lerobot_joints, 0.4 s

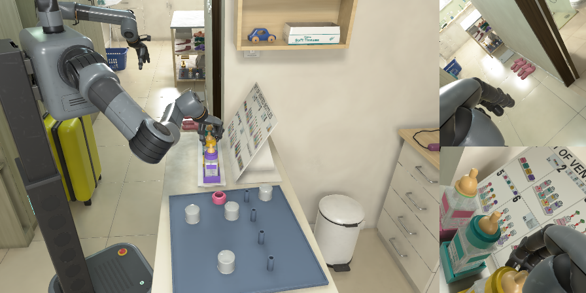R joints 9 68 -42 129 20 -60 61, 484 -222 973, 0 0 -100, 100 8 0, 42, tips 16 17 123, 26 76 125, 6 74 124, -13 42 57. L joints 57 102 -61 109 -116 71 -98, 517 424 1119, 1 0 -100, -64 -77 0, 96, tips 17 13 122, 29 -106 123, 6 -107 125, -18 -107 121. Torso joints 784. Camera -177 -1183 1627, 51 69 -51, 81 -59 0
{"right_j1.pos": 8.6, "right_j2.pos": 67.6, "right_j3.pos": -41.6, "right_j4.pos": 129.5, "right_j5.pos": 19.9, "right_j6.pos": -60.1, "right_j7.pos": 61.4, "right_grip.pos": 43, "right_thumb_x.pos": 16.4, "right_thumb_y.pos": 16.6, "right_thumb_z.pos": 123.3, "right_index_x.pos": 26.2, "right_index_y.pos": 75.7, "right_index_z.pos": 124.5, "right_middle_x.pos": 5.6, "right_middle_y.pos": 73.9, "right_middle_z.pos": 124.0, "right_ring_x.pos": -13.5, "right_ring_y.pos": 41.8, "right_ring_z.pos": 56.9, "left_j1.pos": 56.6, "left_j2.pos": 101.9, "left_j3.pos": -61.3, "left_j4.pos": 109.4, "left_j5.pos": -115.7, "left_j6.pos": 71.0, "left_j7.pos": -97.9, "left_grip.pos": 100, "left_thumb_x.pos": 16.9, "left_thumb_y.pos": 12.6, "left_thumb_z.pos": 122.0, "left_index_x.pos": 29.1, "left_index_y.pos": -106.0, "left_index_z.pos": 123.5, "left_middle_x.pos": 5.6, "left_middle_y.pos": -106.9, "left_middle_z.pos": 124.6, "left_ring_x.pos": -18.0, "left_ring_y.pos": -107.0, "left_ring_z.pos": 121.0, "t1.pos": 783.6}

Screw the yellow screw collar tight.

{"right_j1.pos": 9.3, "right_j2.pos": 59.6, "right_j3.pos": -42.9, "right_j4.pos": 128.5, "right_j5.pos": 11.5, "right_j6.pos": -74.6, "right_j7.pos": 74.1, "right_grip.pos": 28, "right_thumb_x.pos": 19.7, "right_thumb_y.pos": 39.6, "right_thumb_z.pos": 118.3, "right_index_x.pos": 25.3, "right_index_y.pos": 63.8, "right_index_z.pos": 122.5, "right_middle_x.pos": 5.6, "right_middle_y.pos": 64.2, "right_middle_z.pos": 122.0, "right_ring_x.pos": -13.2, "right_ring_y.pos": 41.0, "right_ring_z.pos": 57.4, "left_j1.pos": 56.5, "left_j2.pos": 101.8, "left_j3.pos": -61.3, "left_j4.pos": 109.3, "left_j5.pos": -115.8, "left_j6.pos": 71.0, "left_j7.pos": -98.0, "left_grip.pos": 100, "left_thumb_x.pos": 16.8, "left_thumb_y.pos": 12.6, "left_thumb_z.pos": 122.0, "left_index_x.pos": 29.1, "left_index_y.pos": -106.0, "left_index_z.pos": 123.5, "left_middle_x.pos": 5.6, "left_middle_y.pos": -106.9, "left_middle_z.pos": 124.6, "left_ring_x.pos": -18.0, "left_ring_y.pos": -107.0, "left_ring_z.pos": 121.0, "t1.pos": 783.5}
